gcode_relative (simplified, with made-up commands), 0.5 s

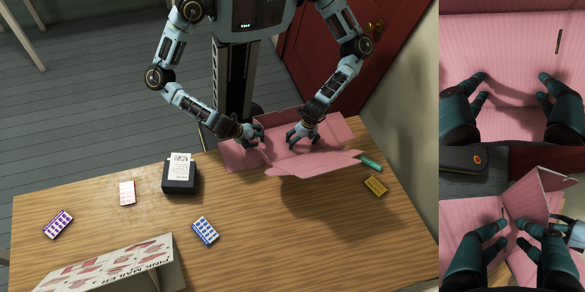R 411 -65 45, -2 68 -74, -2 74 68, 13, tips 19 -15 131, 19 15 131, -19 15 131, -19 -15 131. L 453 116 16, 0 0 -100, 1 100 0, 85, tips 19 50 131, 19 -50 131, -19 -50 131, -19 51 131. Base. Camera 1014 -391 1140, -48 13 -87, 26 97 0

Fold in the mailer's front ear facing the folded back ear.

T1 G91 G1 X-9.6 Y-79.9 Z15.2 A2.5 B0.3 C0.0 S34.7
T1 M100 (thumb) 0.0 -10.0 0.0
T1 M100 (index) 0.0 11.2 0.4
T1 M100 (middle) 0.0 10.2 -0.4
T1 M100 (ring) 0.0 -9.7 -0.1
T2 G91 G1 X0.0 Y0.0 Z0.0 A0.0 B0.0 C0.0 S80.7
T2 M100 (middle) 0.0 -1.2 -0.1
